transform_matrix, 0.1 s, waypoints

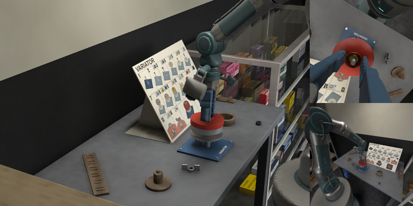R 424 70 125, -2 8 -100, -41 91 8, 41. Base. Camera -420 1112 719, 67 -64 -38, -70 -72 -1
matrix: -0.910 -0.415 -0.018 0.424 -0.415 0.906 0.080 0.070 -0.017 0.081 -0.997 0.125; gripper: 0.041
base: 0.000 0.000 0.000

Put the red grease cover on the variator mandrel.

matrix: -0.911 -0.412 -0.027 0.424 -0.413 0.908 0.067 0.070 -0.003 0.072 -0.997 0.125; gripper: 0.046
